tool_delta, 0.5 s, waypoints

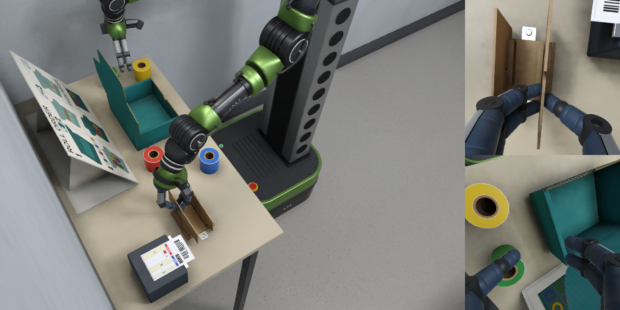R -292 1027 1068, 13 91 -40, 28 -42 -86, 53, tips 0 -36 145, 12 35 147, -12 35 147. L -91 1091 591, 13 97 -19, -84 0 -54, 0, tips 0 7 144, 12 -8 146, -12 -7 146. Base. Camera 1152, 5 82 57, 100 -6 0

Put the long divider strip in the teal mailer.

R500500500500500500499t500500500i500500499m500500499 L453465447497503534500t500486493i500512494m500512495 B500500500
